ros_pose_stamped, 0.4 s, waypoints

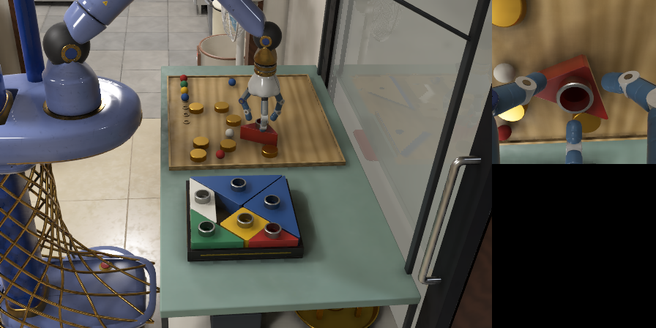R 563 14 911, 0 0 -100, 84 -55 0, 61, tips 0 -38 146, 33 19 146, -33 19 147. Base. Camera 311 -1436 1796, 12 81 -58, 99 -11 5
pose: {position: {x: 0.5634, y: 0.0139, z: 0.9107}, orientation: {x: 0.880, y: 0.475, z: 0.001, w: 0.001}}
gripper: {position: 0.0610}
thumb: {thumb_x: 0.0000, thumb_y: -0.0383, thumb_z: 0.1464}
index: {index_x: 0.0332, index_y: 0.0195, index_z: 0.1462}
middle: {middle_x: -0.0335, middle_y: 0.0194, middle_z: 0.1466}
base: {forward: 0.0000, left: 0.0000, turn_left: 0.000}

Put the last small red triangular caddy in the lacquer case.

pose: {position: {x: 0.5634, y: 0.0139, z: 0.9067}, orientation: {x: 0.880, y: 0.475, z: 0.002, w: 0.001}}
gripper: {position: 0.0391}
thumb: {thumb_x: 0.0000, thumb_y: -0.0302, thumb_z: 0.1465}
index: {index_x: 0.0242, index_y: 0.0144, index_z: 0.1463}
middle: {middle_x: -0.0242, middle_y: 0.0142, middle_z: 0.1467}
base: {forward: 0.0001, left: 0.0000, turn_left: 0.000}
